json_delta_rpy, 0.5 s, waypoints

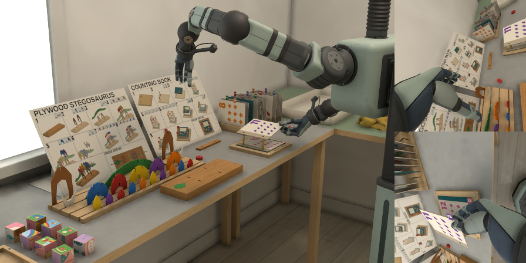R 498 -73 93, 71 70 3, 15 -11 -98, 0, tips 13 35 104, 21 45 105, 6 45 105, -8 37 46. L 530 372 325, 0 1 -100, -91 41 1, 81, tips 13 10 103, 18 -89 104, 3 -89 105, -11 -90 102. Base. Camera -914 1408 694, 76 -57 -30, -60 -80 0

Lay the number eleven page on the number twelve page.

{"right": {"position": {"x": 1.3, "y": -0.4, "z": -11.1}, "rotation": {"roll": 0.1, "pitch": 0.0, "yaw": 0.0}, "thumb": {"thumb_x": 1.0, "thumb_y": 16.6, "thumb_z": -7.1}, "index": {"index_x": -2.1, "index_y": -5.6, "index_z": -1.9}, "middle": {"middle_x": -1.2, "middle_y": -6.9, "middle_z": -3.3}, "ring": {"ring_x": 0.0, "ring_y": 0.0, "ring_z": -0.1}}, "left": {"position": {"x": 0.0, "y": 0.4, "z": -0.2}, "rotation": {"roll": -0.3, "pitch": -0.7, "yaw": -0.4}}, "base": {"forward": 0.1, "left": -0.1, "turn_left": 0.0}}
